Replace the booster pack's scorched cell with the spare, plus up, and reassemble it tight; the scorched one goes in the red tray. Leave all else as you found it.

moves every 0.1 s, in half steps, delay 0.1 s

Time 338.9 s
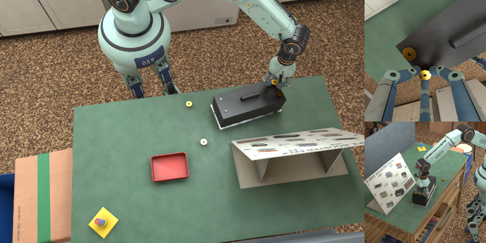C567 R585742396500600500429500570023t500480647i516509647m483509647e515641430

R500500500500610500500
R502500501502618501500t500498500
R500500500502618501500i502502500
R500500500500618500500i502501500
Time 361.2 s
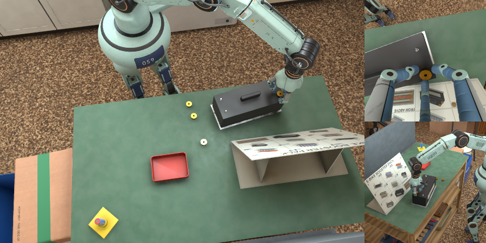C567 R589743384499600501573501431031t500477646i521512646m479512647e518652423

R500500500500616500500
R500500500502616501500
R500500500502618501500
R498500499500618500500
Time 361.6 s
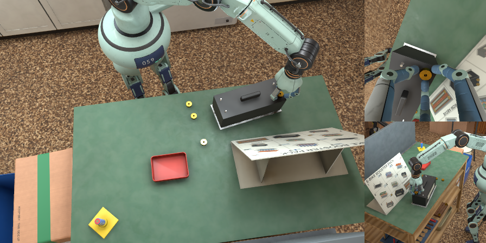C567 R589743384500600501504501400031t500477646i521512646m479512647e518652423

R498500499500618500500
R500500500500618500500
R500500500500616500500
R500500500500618500500t500504500i496498500m505498500
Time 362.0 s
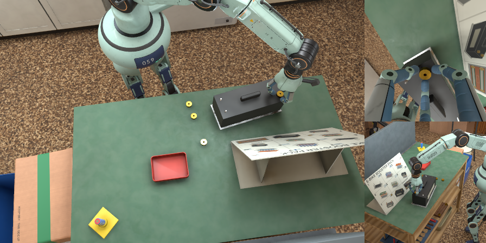C567 R589743384501600501417501444031t500477646i521512646m479512647e517651423

R500500500502616501500
R500500500502608501500m505498500
R500500500499566502500t500504500i496498500m505497500
R500500500499524502500t500499500i496498500m505497500
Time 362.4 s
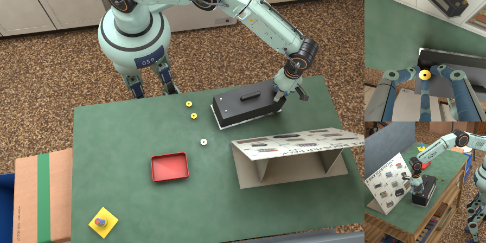C567 R589743384501600500402501522024t500479647i517510646m483510647e517651424

R500500500500504500500i496498500m500499499
Rt500503499i497498499m504497498
R500500500500492500500t500509497i492496496m509494495
R502502501500450500500t500511496i489494493m514492493
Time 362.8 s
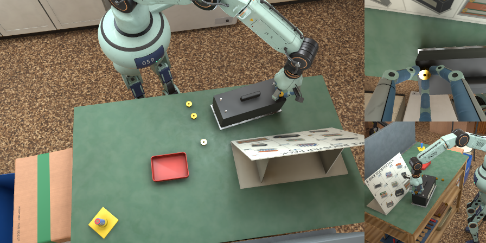C567 R589743383501600500404501526023t500479647i516509647m484510647e517651424

R500500500500406500500t500508497i491495495m511494494
R500500500500386500500t500508497i491494495m512494494
R500500500498384499500t500509496i489494494m513493493
R500500500500382497500t500510496i488493494m514492493
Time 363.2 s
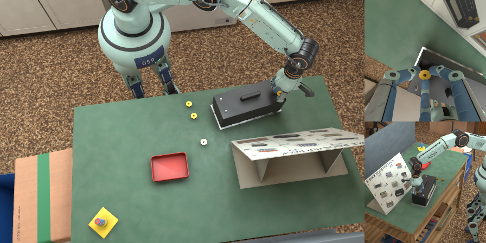C567 R589743383500600500410500457020t500481646i515509646m485509647e517651424

R500500500500382500500t500511495i487493493m514492492
R499500502500382500500
R499500502500384500500
R499498502500384500500i488493493
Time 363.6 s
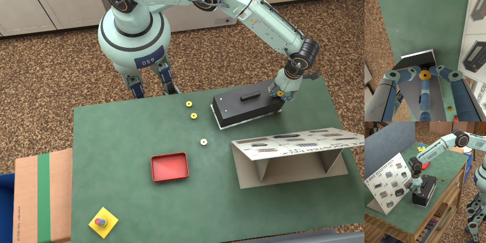C567 R589743383500600501467501406020t500481646i515509646m485509646e518651423

R499498502500382500500
R499500502500382500500i487492493
R500498500500382500500
R500498500500382500500
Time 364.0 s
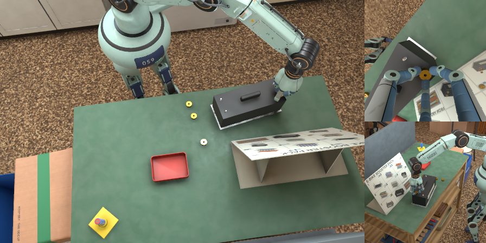C567 R589743384499600501552501415020t500482646i516509646m486509646e518652423

R499500502498382499500
R499498502498384499500
R499498502500384500500
R500498500500382500500
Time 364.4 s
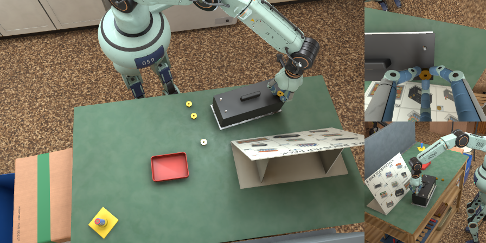C567 R589743384499600500599500488020t500482646i515509646m485510647e518651424

R498498499500382500500
R500498500500382500500i487493493m515492492
R500498500500382500500
R499498502498382499500
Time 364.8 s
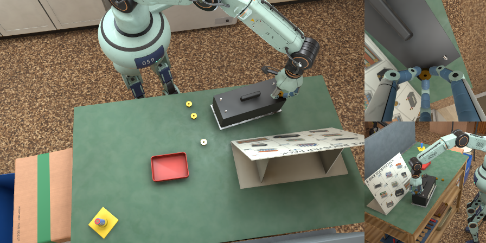C567 R589743384499600500563501578020t500482646i515509646m485510647e518651424

R499498502498384499500
R500498500500384500500
R500498500500382500500t500507497i491494495m512494494
R499498502498382499500t500502499i497498498m504498498
